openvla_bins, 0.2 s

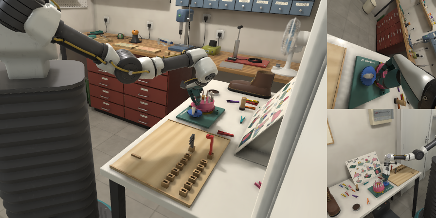R 153 -34 1074, 25 79 56, -46 -41 79, 3, tips 15 35 124, 16 61 125, 7 45 63, -10 42 56, -22 41 51. Base. Camera 535, 5 -89 -45

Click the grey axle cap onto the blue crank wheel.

128 133 131 128 128 128 0 128 128 128 128 128 128 128 128 128 128 128 128 128 128 128 128 128 128
